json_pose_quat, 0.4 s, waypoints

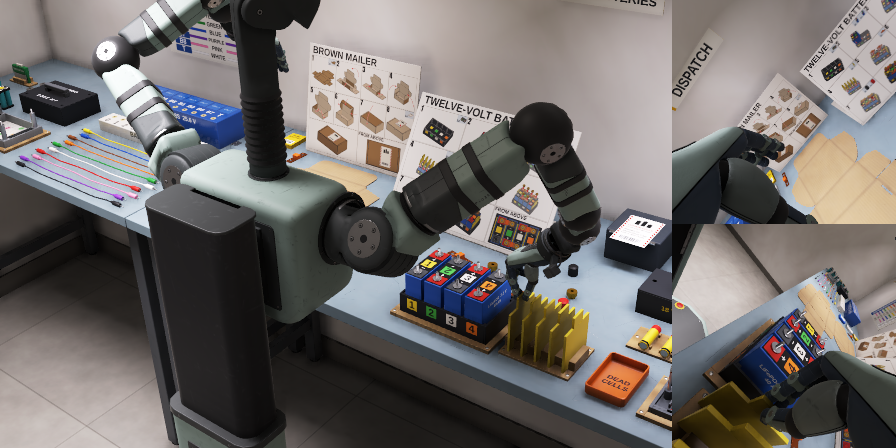R 383 -297 114, 0 1 -100, 3 100 1, 2, tips 13 30 105, 20 43 106, 5 45 106, -8 34 55. L 434 358 401, 0 0 -100, -100 0 0, 81, tips 13 10 103, 18 -89 104, 3 -89 105, -11 -90 102. Base. Camera -886 -959 1087, 65 57 -50, 63 -77 -6
{"right": {"position": [0.383, -0.297, 0.114], "rotation": [0.001, 0.015, 1.000, 0.005], "gripper": 0.002, "thumb": [0.013, 0.030, 0.105], "index": [0.020, 0.043, 0.106], "middle": [0.005, 0.045, 0.106], "ring": [-0.008, 0.034, 0.055]}, "left": {"position": [0.434, 0.358, 0.401], "rotation": [0.001, 0.707, -0.707, 0.000], "gripper": 0.081, "thumb": [0.013, 0.010, 0.103], "index": [0.018, -0.089, 0.104], "middle": [0.003, -0.089, 0.105], "ring": [-0.011, -0.090, 0.102]}, "base": [0.000, 0.000, 0.000]}

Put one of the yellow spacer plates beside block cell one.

{"right": {"position": [0.384, -0.298, 0.116], "gripper": 0.000, "thumb": [0.015, 0.044, 0.100], "index": [0.018, 0.039, 0.104], "middle": [0.004, 0.042, 0.103], "ring": [-0.008, 0.034, 0.052]}}
